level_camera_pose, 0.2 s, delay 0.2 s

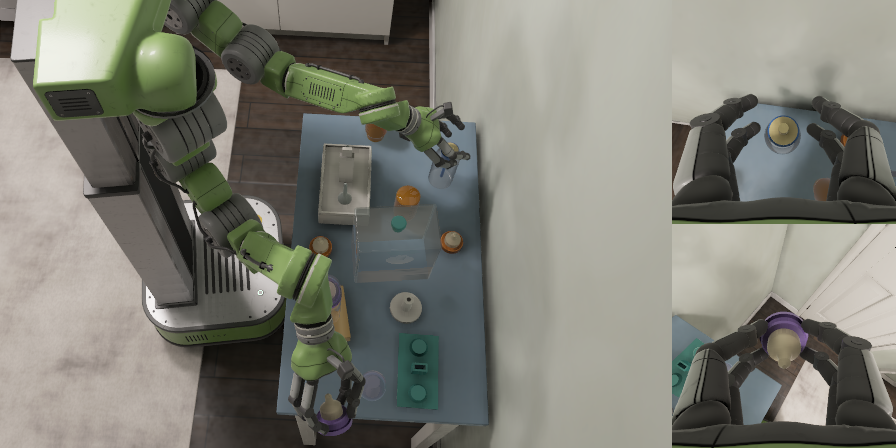R 7 1092 162, 17 71 -69, -83 -27 -49, 35, tips 20 -24 145, 18 27 147, -18 26 147, -18 -27 146. L 285 1238 772, 75 66 6, 8 1 -100, 61, tips 18 39 148, 18 -38 149, -18 -37 148, -18 37 148. Base. Camera 1407, 1 91 42, 100 -1 0
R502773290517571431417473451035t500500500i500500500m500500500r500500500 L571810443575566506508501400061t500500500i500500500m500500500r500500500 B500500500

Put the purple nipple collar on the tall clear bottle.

R517776308523582447427478436021t499529487i500454475m500455475r500545476 L571801443580560504497512401084t500510498i500487498m500487499r500513499
